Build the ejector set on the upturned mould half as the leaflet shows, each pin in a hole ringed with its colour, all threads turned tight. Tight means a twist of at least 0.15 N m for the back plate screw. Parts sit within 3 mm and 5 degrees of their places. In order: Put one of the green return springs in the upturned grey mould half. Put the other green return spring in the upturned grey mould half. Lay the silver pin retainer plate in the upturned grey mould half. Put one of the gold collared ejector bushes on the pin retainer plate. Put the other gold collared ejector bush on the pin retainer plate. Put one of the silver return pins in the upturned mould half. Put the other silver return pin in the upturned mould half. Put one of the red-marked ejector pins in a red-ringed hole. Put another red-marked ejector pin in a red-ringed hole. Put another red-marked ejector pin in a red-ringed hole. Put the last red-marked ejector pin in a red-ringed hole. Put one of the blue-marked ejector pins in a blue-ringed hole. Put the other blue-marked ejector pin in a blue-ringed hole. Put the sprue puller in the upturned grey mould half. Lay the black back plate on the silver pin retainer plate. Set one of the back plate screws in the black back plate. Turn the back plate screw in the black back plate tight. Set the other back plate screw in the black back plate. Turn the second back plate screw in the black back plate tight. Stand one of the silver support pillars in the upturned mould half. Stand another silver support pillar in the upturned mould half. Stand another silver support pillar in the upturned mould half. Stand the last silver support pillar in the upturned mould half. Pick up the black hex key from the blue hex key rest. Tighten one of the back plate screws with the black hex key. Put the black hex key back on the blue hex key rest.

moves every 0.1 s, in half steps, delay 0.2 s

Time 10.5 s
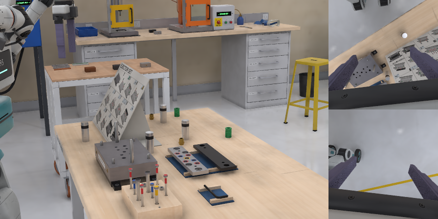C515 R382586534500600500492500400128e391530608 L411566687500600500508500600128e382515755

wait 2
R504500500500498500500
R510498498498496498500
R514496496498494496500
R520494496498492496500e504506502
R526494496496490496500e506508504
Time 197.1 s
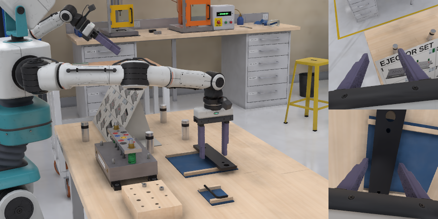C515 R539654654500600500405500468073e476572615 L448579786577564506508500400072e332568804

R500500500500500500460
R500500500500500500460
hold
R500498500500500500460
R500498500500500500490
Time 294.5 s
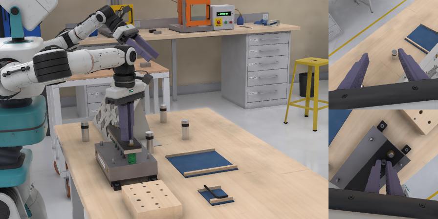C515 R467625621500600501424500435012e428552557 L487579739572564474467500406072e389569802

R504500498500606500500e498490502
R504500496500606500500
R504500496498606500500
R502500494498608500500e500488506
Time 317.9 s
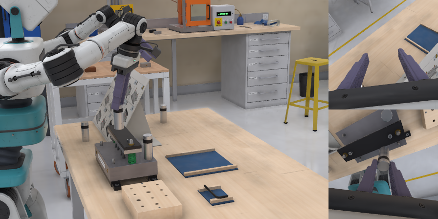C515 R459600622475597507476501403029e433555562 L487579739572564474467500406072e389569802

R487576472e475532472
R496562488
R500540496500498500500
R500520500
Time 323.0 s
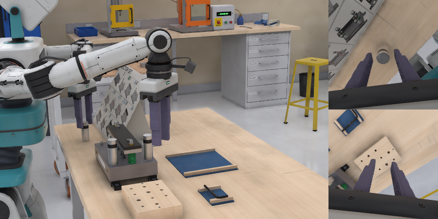C515 R495606558500600500455500411038e424561551 L417642716500600500456500410053e408577791

L500500502500500500460
L500500500
L500500498500500500460
L500500500500500500471
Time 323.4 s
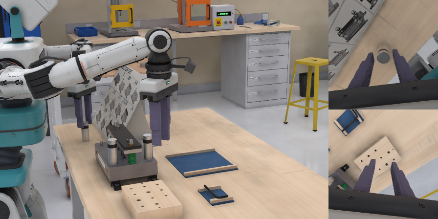C515 R495606558500600500455500411038e424561551 L417642717501600500456500410035e407577791

L500496500
L502476496
L506452488
L515442462
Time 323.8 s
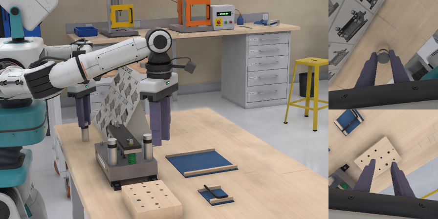C515 R495606558500600500455500411038e424561551 L417641717500600500456500410029e407577791

L525442434e563464437
L533452417e569464419
L536462407e562468415
L536466405e554474411
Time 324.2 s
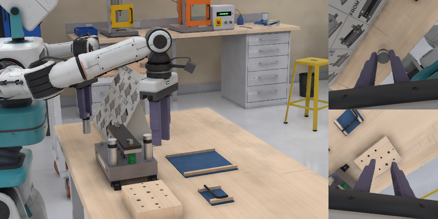C515 R495606558500600500455500411038e424561551 L421629706500600500456500410030e416571783

L534466407e544476409
L536466407e536478409
L536468407e528480407
L536466405e520478410
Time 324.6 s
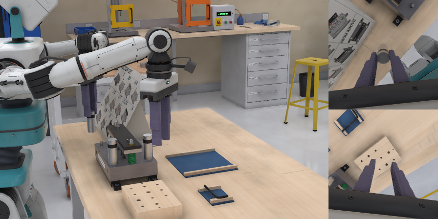C515 R495606558500600500455500411038e424561551 L429622685500600501456501410030e429564762

L536468407e512476412
L534480411e506482416
L531496421e503494426
L521516452e503510454
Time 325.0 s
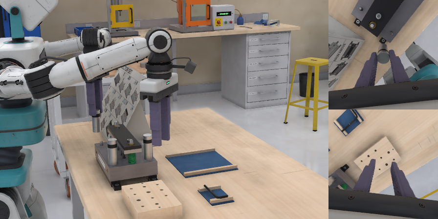C515 R495606558500600500455500411038e424561551 L437615665500600501456500410030e434560741

L510530482e502512490
L504524498
hold
hold
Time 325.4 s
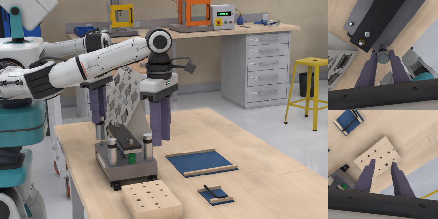C515 R495606558500600500455500411038e424561551 L441620655500600500456500410030e435560730

hold
L502502502
L504508502
L504514502
L502514502
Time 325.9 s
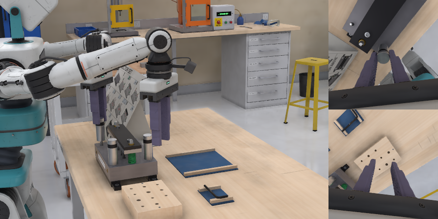C515 R495606558500600500455500411038e424561551 L441620656500600500456500410030e435561730

L500514502
L500512502
L500506500
hold
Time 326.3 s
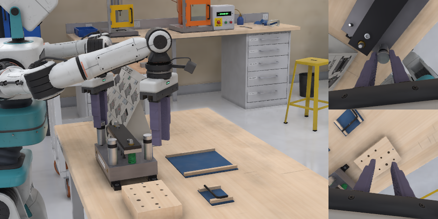C515 R495606558500600500455500411038e424561551 L442624656500600500456500410030e435564731

hold
hold
L500500502500500500510
L500500502500500500509
hold
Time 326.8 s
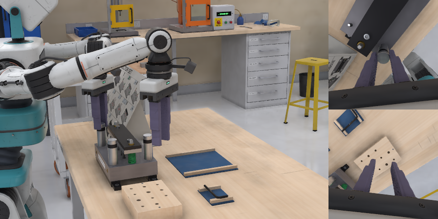C515 R495606558500600500455500411038e424561551 L442625656500600500456500410030e435564730

hold
L500488500
L500466498
L502444508500496500500
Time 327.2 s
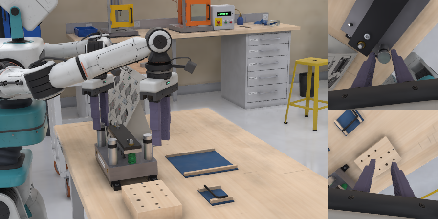C515 R495606558500600500455500411038e424561551 L442625656500600500456500410039e435564731

L510428524500490498500
L523428546500482496503
L533442569500474496500
L538454583500468496505e485468570
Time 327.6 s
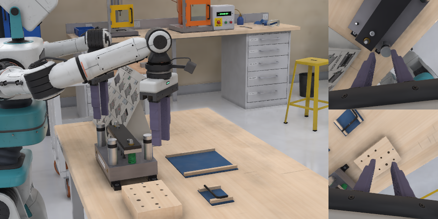C515 R495606558500600500455500411038e424561551 L443612659502600500461500408039e434556735

L542456585500466494500e475450572
L542456585500466494507e471456571
R500500500 L540456585500466496500e473472562
L542458587502464496500e473478555
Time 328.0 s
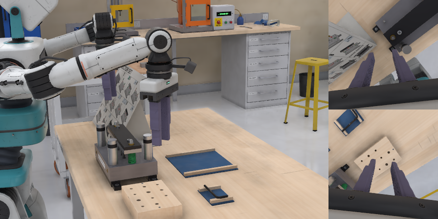C515 R495606558500600500455500411038e424561551 L451602675505600500481501402044e431550747

L542460587502464494500e465464551
L542462587502466494503e465466549
L542464589502466494500e471480543
L544470591502466494500
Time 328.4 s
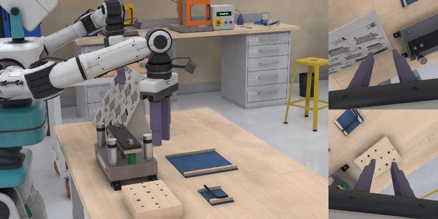C515 R495606558500600500455500411038e424561551 L461591697510600502512501401049e422542763

L544474593502466494500
L544476595502464494500e475486528
L544480595504464494500e476484522
L544486595504466494503e484494518
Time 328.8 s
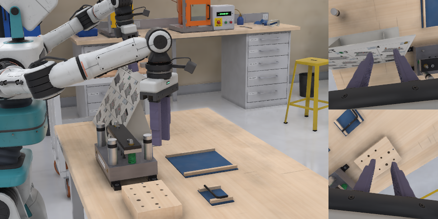C515 R495606558500600500455500411038e424561551 L469585715512599505534500406049e418541769

L544492595504466494500
L544494597506466494500
L544498597506466496500
L544502595504466496500
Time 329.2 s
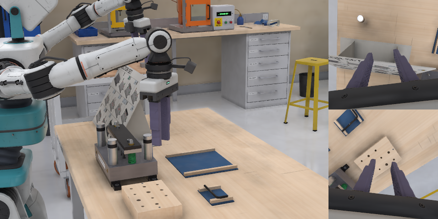C515 R495606558500600500455500411038e424561551 L479582737514598511559500419052e413539774

L544506595504466494500e502502500
L542520593506466494500
L538538585506470496500
L531562567504476496500
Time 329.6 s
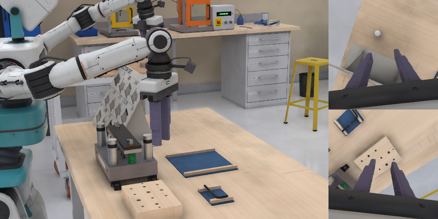C515 R495606558500600500455500411038e424561551 L488582759513598517578500437052e414541775

L523582548504482496500
L513590530502490498500
L506588512e498534520
L502584502e496528518
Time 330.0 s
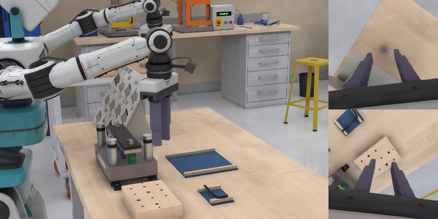C515 R495606558500600500455500411038e424561551 L495598775511597523589500455052e416550778

L500580498
L500578500
L500576498
L500568500
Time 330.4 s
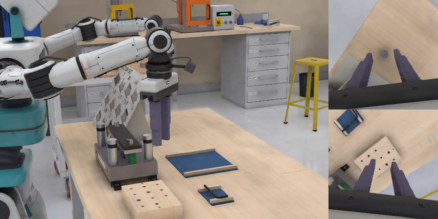C515 R495606558500600500455500411038e424561551 L495617776512597523589500455052e415557781

L500554500
L500534500
L500514500
hold
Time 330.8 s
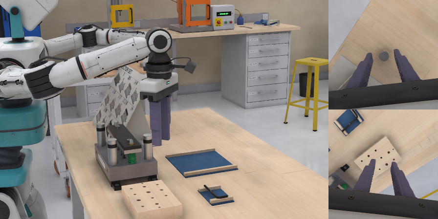C515 R495606558500600500455500411038e424561551 L495629776512597523589500455052e416562782

hold
L498512496502498500500
L496524492
L498532494e502504498
